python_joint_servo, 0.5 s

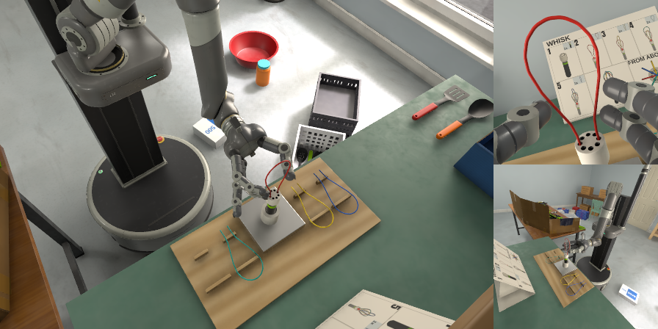R joints -31 42 -5 131 64 -97 138, 673 133 193, 99 -12 -2, -12 -93 -34, 50, tips 0 -37 176, 30 36 178, 0 36 178, -30 115 165. Torso joints 734. Base. Camera 930 -173 841, -43 36 -83, 62 78 2
arm.servo_j([-0.547, 0.729, -0.091, 2.284, 1.124, -1.691, 2.406])
arm.gripper.move(0.050)
arm.move_thumb(0.000, -0.037, 0.176)
arm.move_index(0.030, 0.036, 0.178)
arm.move_middle(0.000, 0.036, 0.178)
arm.move_ring(-0.030, 0.115, 0.165)
torso.move(0.734)
base.move(0.000, 0.000, 0.000)

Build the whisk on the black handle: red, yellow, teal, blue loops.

arm.servo_j([-0.572, 0.635, -0.079, 2.370, 1.156, -1.695, 2.389])
arm.gripper.move(0.051)
arm.move_thumb(0.000, -0.038, 0.176)
arm.move_ring(-0.030, 0.124, 0.158)
